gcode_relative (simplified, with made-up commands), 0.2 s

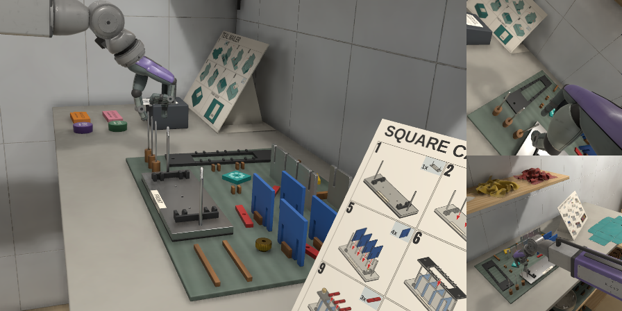R 738 -8 951, 0 0 -100, 100 5 0, 16, tips 15 21 122, 15 67 123, 7 37 86, -9 32 78, -18 32 70. Base. Camera 388 -1070 1229, 43 84 -32, 90 -44 4

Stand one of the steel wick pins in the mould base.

G91 G1 X0.0 Y0.0 Z0.0 A0.0 B0.0 C0.0 S9.1
M100 (thumb) 0.1 2.8 0.0
M100 (index) 1.0 -3.0 -0.1
